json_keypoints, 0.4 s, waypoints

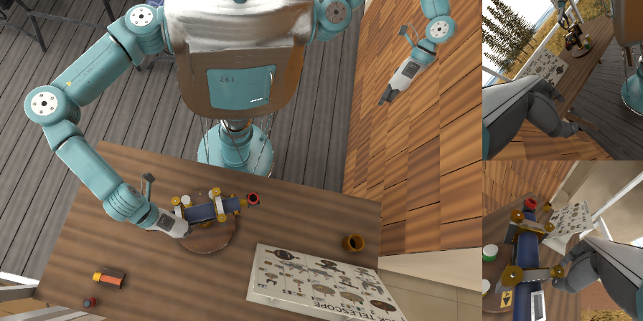R 516 -216 232, 0 0 -100, 54 84 0, 13, tips 12 27 124, 15 66 126, 7 45 63. L 171 460 305, 0 0 -100, -77 64 0, 33, tips 15 -14 124, 15 -80 125, 6 -44 74. Base. Camera 646 -72 1122, -34 6 -94, 10 99 2
{"right": {"points": [516.1, -215.4, 352.1, 507.4, -229.6, 232.1, 525.5, -201.5, 232.1], "thumb": [11.8, 26.9, 124.1], "index": [15.2, 65.9, 125.5], "middle": [6.6, 44.8, 63.1]}, "left": {"points": [171.2, 459.7, 425.0, 151.0, 476.6, 304.9, 192.0, 442.6, 305.1], "thumb": [15.2, -13.7, 124.0], "index": [15.5, -80.1, 125.4], "middle": [6.4, -43.8, 74.3]}, "base": [0.0, 0.0, 0.000]}

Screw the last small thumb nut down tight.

{"right": {"points": [516.3, -214.5, 352.7, 504.9, -233.8, 232.6, 529.0, -195.3, 232.7], "thumb": [14.9, 19.6, 124.1], "index": [15.2, 73.7, 125.6], "middle": [6.6, 44.6, 70.4]}, "left": {"points": [171.2, 460.0, 424.4, 151.5, 476.5, 304.3, 191.9, 443.0, 304.6], "thumb": [15.4, -13.7, 124.0], "index": [15.6, -79.9, 125.4], "middle": [6.5, -43.8, 74.4]}, "base": [-0.1, -0.1, -0.001]}
